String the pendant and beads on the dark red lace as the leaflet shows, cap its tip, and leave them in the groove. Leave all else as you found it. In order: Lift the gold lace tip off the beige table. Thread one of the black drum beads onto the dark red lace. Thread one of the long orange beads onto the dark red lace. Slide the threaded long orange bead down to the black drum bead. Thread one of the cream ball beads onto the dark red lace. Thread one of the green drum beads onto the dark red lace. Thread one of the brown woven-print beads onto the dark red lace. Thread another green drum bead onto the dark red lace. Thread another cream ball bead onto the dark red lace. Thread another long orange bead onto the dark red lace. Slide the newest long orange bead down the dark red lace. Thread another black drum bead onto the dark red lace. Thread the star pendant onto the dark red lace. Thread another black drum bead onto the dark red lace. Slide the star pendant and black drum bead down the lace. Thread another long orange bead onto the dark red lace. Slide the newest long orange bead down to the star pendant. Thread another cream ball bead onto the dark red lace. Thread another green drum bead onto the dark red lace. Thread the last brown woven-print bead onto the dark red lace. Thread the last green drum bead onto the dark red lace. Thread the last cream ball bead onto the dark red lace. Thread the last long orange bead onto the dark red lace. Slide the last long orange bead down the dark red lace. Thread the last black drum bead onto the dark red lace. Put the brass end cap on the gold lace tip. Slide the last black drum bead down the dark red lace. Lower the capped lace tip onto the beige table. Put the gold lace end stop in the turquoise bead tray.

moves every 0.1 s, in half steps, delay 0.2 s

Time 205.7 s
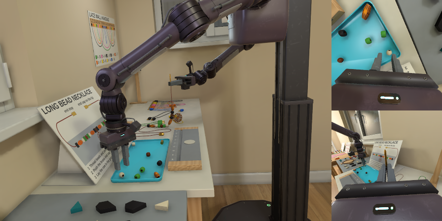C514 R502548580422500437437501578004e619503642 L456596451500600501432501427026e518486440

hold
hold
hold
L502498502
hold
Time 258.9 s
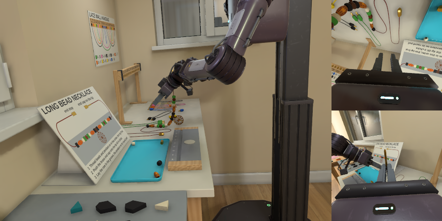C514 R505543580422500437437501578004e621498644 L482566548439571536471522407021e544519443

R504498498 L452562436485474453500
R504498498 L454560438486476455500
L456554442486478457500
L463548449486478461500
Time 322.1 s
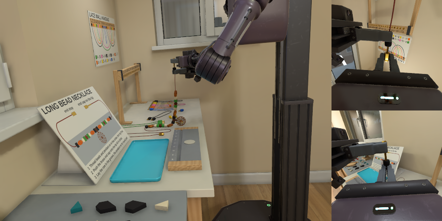C514 R508533580422500437437501578004e622489649 L509520582437500577423500437014e536519455

hold
L502502498
L502508498
L502510498
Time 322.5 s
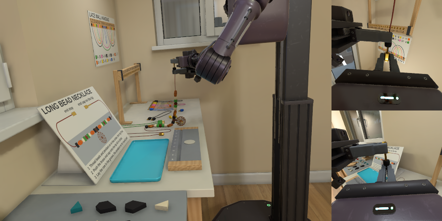C514 R508533580422500437437501578004e622489648 L508520582437500577423500437014e536519455

L502512498
L502514496
L502516496
L502514496
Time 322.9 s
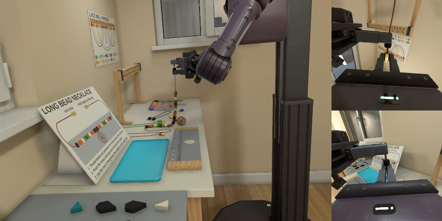C514 R508534580422501437437502578004e622489649 L508521582437499577423500437014e537519455

hold
L502506498
L502500498
L502496498
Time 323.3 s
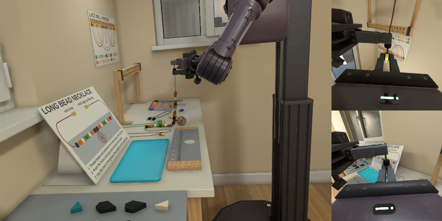C514 R508534580422502437437501578004e622489649 L508521582437498577423501437014e537520455

L502494498
hold
L502500498
hold
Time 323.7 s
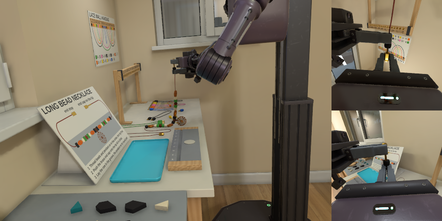C514 R508533580422500437437501578004e622489649 L508520582437500577423500437014e537519455

hold
hold
R502500498500500500510
R502500498500500500509
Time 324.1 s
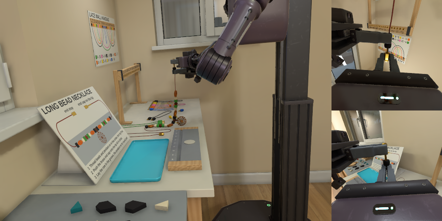C514 R508533580422500437437501578004e622489649 L508520582437500577423500437014e537519455

hold
hold
hold
R502508500502500498500
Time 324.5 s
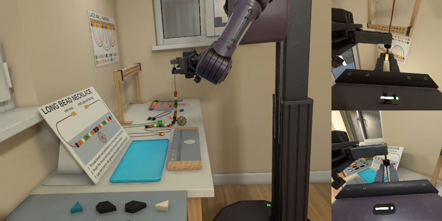C514 R508533580422500437437501578013e622489648 L508521582437500577423500437014e537519455

R502522500505500493500
R498544498511500489500
R496566500514500483500
R507566511514498483500
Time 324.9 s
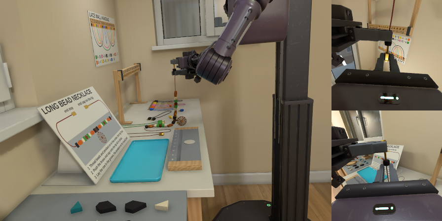C514 R508536580422503437437501578013e622490649 L508520582437500577423500437014e537519455

R524552522513498487512
R541530530507500491500
R552510535e519456508
R545500528 L504498498
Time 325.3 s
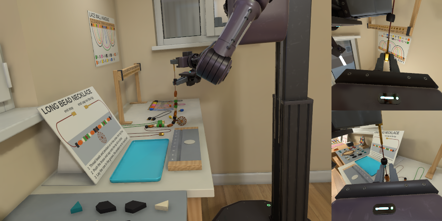C514 R509549583424518437437501577013e619489650 L508520582437500577423500437014e537519455

R530498517
R515496509
hold
hold
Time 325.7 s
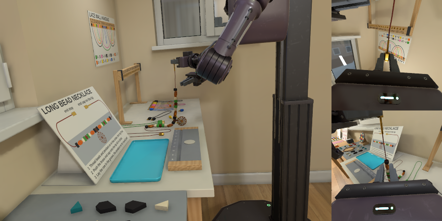C514 R519551589424520438437501577013e622481652 L509520582437500577423500437014e537519455

hold
hold
hold
R502488498498500502500
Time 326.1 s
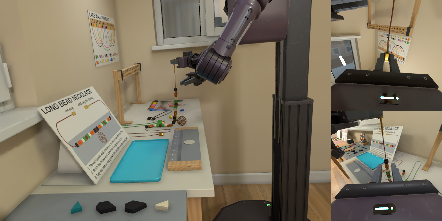C514 R519551590424520438437501577025e623480652 L508520582437500577423500437014e537519455

R500474496496500504500
R497454492493502509500
R495432486491502513500e534500483
R490416483488500517500e545516469
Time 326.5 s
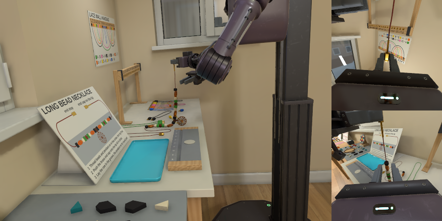C514 R519548590424518438437502577025e623479652 L508520582437500577423500437014e537519455

R484412477486500517500e534520475
R469438469491500513500e499530490
R458472464497500506500
R465490469
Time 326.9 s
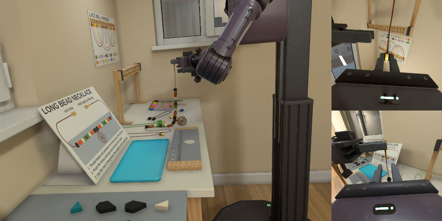C514 R516531586422503437437501578025e631481647 L509520582437500577423500437014e537519455

R480498480
R493498489
R502498496
hold
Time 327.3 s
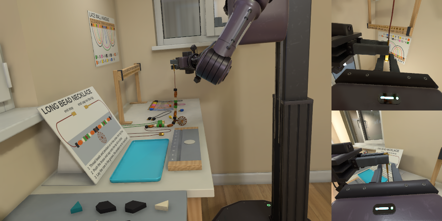C514 R508528580422500437437501578025e626488647 L508521582437500577423500437014e537519455

R502500498500500500475
hold
hold
hold
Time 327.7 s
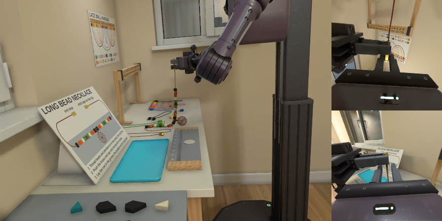C514 R508527580422500437437501578025e626488647 L509520582437500577423500437014e537519455

hold
hold
hold
hold
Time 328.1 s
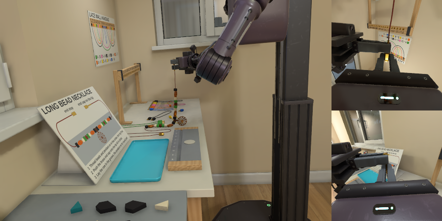C514 R508528580422500437437501578004e626488647 L508520582437500577423500437014e537519455

L502498498500500500511
hold
hold
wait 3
L505500493
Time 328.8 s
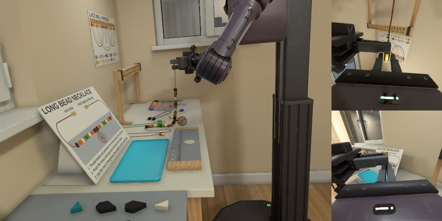C514 R508528580422500437437501578004e626488647 L509520582437500577423500437025e537519455

L513500485
L519504468500500498500e504494478
L525512449497498494500e510492463
R502498500500500498500 L508530441492492485500e514492458
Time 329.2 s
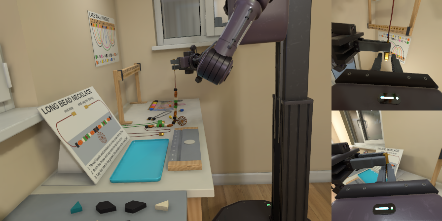C514 R508528580422500437437501578004e626488647 L510521580437500577423500437025e537519454

R498498502495502494500 L481554446485488471500
R495498507491504491500 L459570448480484464500
R491500511489504487500 L451578447478482460500
R489500513486504481500 L450580445478482458500
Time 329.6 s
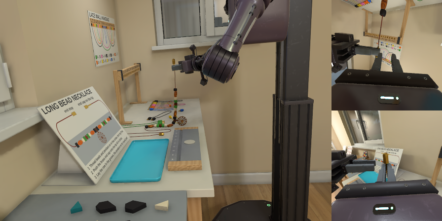C514 R508527580422501438438505578004e626488647 L509530568433517572428507431025e540517445

R484500518479506474500 L450578445478482458500e493472467
R482498522475506470500 L452576444478484460500
R480498524475508468500 L454574444478484460500
R480500524475508466500 L458576444478482460500e537530504
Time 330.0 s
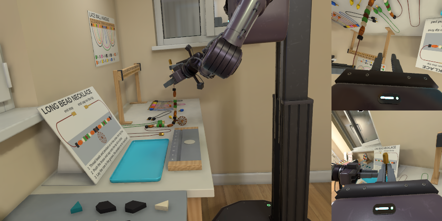C514 R504528584420506440444526578004e626489646 L497548557435550557442515420025e539513438

R480500526473508466500 L463576447478482458500e543552532
R480500526473508466500 L470578457478482456500
R480498526473508466500 L475576470478482458500
R481500528473508466500 L487576487478484458500
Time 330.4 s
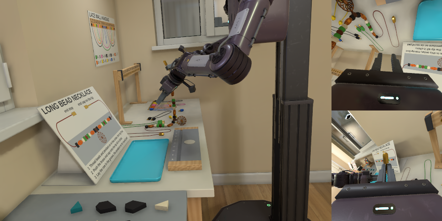C514 R499528590419514443459555573004e625489647 L487565545448576538459516410025e545517438

R480500526472508464500 L498574502476484458500
R482500524473508466500 L509570513476482458500
R482498522475508468500 L514566523478484460500
R486498517479506472500 L514556523483486466500
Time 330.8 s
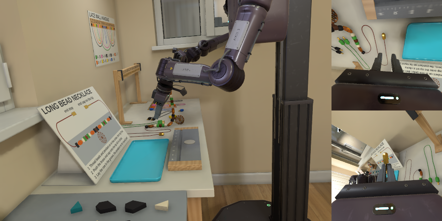C514 R494528597421524444481578560004e622489648 L484582544472594517476511403025e548528461

R489498513484506477500 L512544519485488471500
R493498509486504483500 L511532511488492479500
R496498504491502489500 L509520507493494489500
R498496502495502494500 L504510502495496494500
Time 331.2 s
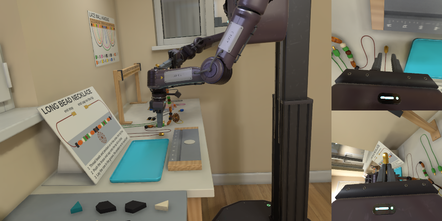C514 R491529601424531443500588547004e618489650 L487594549496600503488502401025e544526484

hold
hold
R504498498500500500500
hold
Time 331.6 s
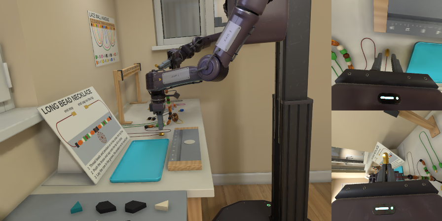C514 R490529602424532443504590544004e617489651 L487596550500600500490500400025e542524489

hold
hold
hold
R502498498
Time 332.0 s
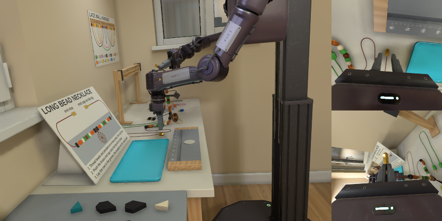C514 R490529602424532443504590544004e617489651 L487596550500600500490500400025e542524489

hold
hold
hold
hold
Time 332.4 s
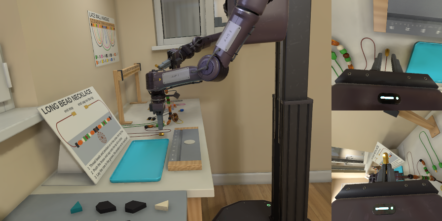C514 R490529602424532443504590544004e617489651 L487596550500600500490500400025e542524489

hold
hold
L502508498
L504518496502500500500
L504526496
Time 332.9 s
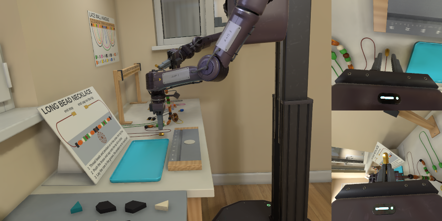C514 R490529602424532443504590544004e617489651 L487596550500600500490500400025e542524489

L504532496
L502528498
L502520498
L502508498
